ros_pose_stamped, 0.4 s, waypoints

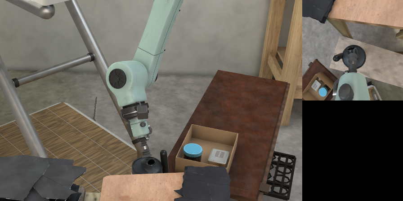R 806 -253 236, 56 -15 -82, -26 -97 1, 0. Camera 1446 -870 909, -62 60 -50, 69 72 2
pose: {position: {x: 0.8059, y: -0.2531, z: 0.2363}, orientation: {x: 0.945, y: -0.123, z: 0.300, w: 0.042}}
gripper: {position: 0.0000}

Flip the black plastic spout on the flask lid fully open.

pose: {position: {x: 0.8088, y: -0.2530, z: 0.2323}, orientation: {x: 0.945, y: -0.123, z: 0.300, w: 0.042}}
